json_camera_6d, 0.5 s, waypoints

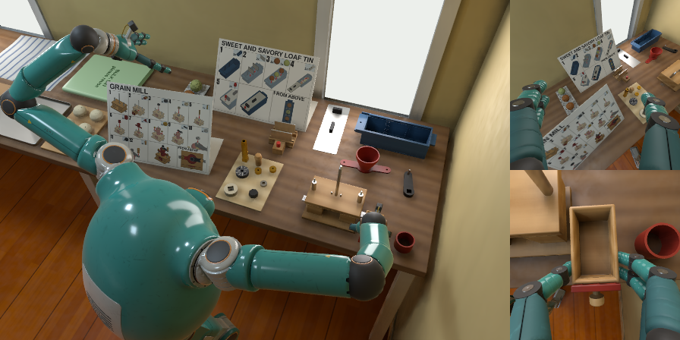R 369 206 1453, 20 24 95, 93 27 -26, 52, tips 0 -35 145, 12 35 147, -12 35 147. L -304 -352 1372, 62 -3 78, 54 74 -40, 126, tips 0 75 145, 12 -74 147, -12 -74 147. Base. Camera 1338, -4 -63 -77
{"right": {"position": [0.369, 0.206, 1.453], "rotation": [0.315, -0.933, 0.172, 0.928, 0.265, -0.260], "gripper": 0.052, "thumb": [0.000, -0.035, 0.145], "index": [0.012, 0.035, 0.147], "middle": [-0.012, 0.035, 0.147]}, "left": {"position": [-0.304, -0.352, 1.372], "rotation": [0.567, -0.673, -0.475, 0.542, 0.739, -0.400], "gripper": 0.126, "thumb": [0.000, 0.075, 0.145], "index": [0.012, -0.074, 0.147], "middle": [-0.012, -0.074, 0.147]}, "base": [0.000, 0.000, 0.000]}

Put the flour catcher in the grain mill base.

{"right": {"position": [0.304, 0.232, 1.445], "rotation": [0.315, -0.927, 0.204, 0.931, 0.259, -0.258], "gripper": 0.038, "thumb": [0.000, -0.016, 0.141], "index": [0.012, 0.020, 0.144], "middle": [-0.012, 0.020, 0.144]}, "left": {"position": [-0.305, -0.352, 1.371], "rotation": [0.566, -0.674, -0.476, 0.542, 0.739, -0.401], "gripper": 0.126, "thumb": [0.000, 0.075, 0.145], "index": [0.012, -0.074, 0.147], "middle": [-0.012, -0.074, 0.147]}, "base": [0.000, 0.000, 0.000]}
